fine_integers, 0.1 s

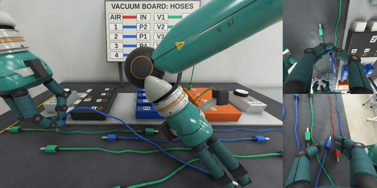R 300 -151 35, -33 -62 -71, -93 8 37, 22, tips 0 -20 146, 12 19 147, -12 19 146. L 380 199 82, 4 -13 -99, 100 -8 5, 0, tips 0 10 144, 12 2 143, -12 -12 147. Base. Head 0 29. Camera 199 0 247, 88 0 -48, 0 -100 0
29973,-15124,3455,17269,-16299,2612,2206,0,-2014,14558,1151,1911,14661,-1152,1892,14620,38044,19925,8184,22185,20416,-964,0,0,988,14432,1151,212,14255,-1151,-1168,14723,0,0,0,14,5000

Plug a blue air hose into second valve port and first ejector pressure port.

30002,-15120,2044,17396,-16194,2692,1462,0,-1564,14558,1152,1461,14661,-1151,1542,14620,38047,19927,8208,22180,20412,-964,0,0,13,14040,1152,446,14136,-1152,666,13906,1,-3,0,14,5000
